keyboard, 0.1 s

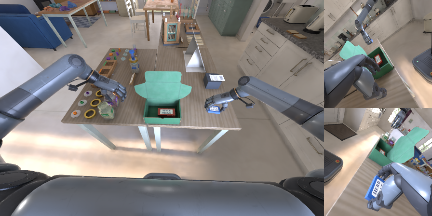R 332 564 398, 0 100 0, -99 0 17, 70, tips 17 3 124, 27 89 125, 6 90 125, -16 90 121. L -250 447 385, 1 100 0, -100 1 -4, 52, tips 17 -13 123, 27 -81 125, 6 -81 125, -16 -81 121. Base. Head 2 54. Camera 1482, 0 81 59, 100 0 0

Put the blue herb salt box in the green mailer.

R> a24 r7 s2 e3 x15 L> x1
